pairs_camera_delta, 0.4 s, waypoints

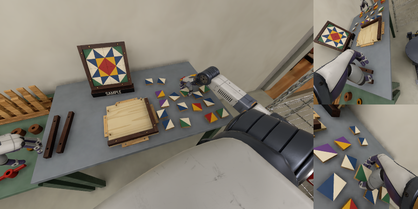R 185 -85 788, 1 60 80, -48 -70 53, 49, tips 15 15 125, 24 79 126, 6 79 125, -10 40 62, -21 40 56. L -466 188 451, 0 61 79, -65 60 -47, 38, tips 15 -20 125, 24 -74 125, 6 -73 125, -10 -40 66, -21 -39 59. Base. Head -35 52. Camera 1433, 0 -61 -79

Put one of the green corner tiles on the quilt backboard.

R: position x=-67 y=+41 z=-45 rotation rx=-0.5 ry=-11.3 rz=-14.2 grip=-15 thumb thumb_x=+1 thumb_y=+13 thumb_z=-1 index index_x=+0 index_y=-7 index_z=+0 middle middle_x=+0 middle_y=-7 middle_z=-1 ring ring_x=+0 ring_y=+1 ring_z=-5 little little_x=+0 little_y=+1 little_z=-3 | L: position x=+0 y=+0 z=+0 thumb thumb_x=+0 thumb_y=+0 thumb_z=+0 ring ring_x=+0 ring_y=+0 ring_z=+0 little little_x=+0 little_y=+0 little_z=+0 | base forward=+0 left=+0 turn_left=+0.0 | head pan=+0.1 tilt=+0.0
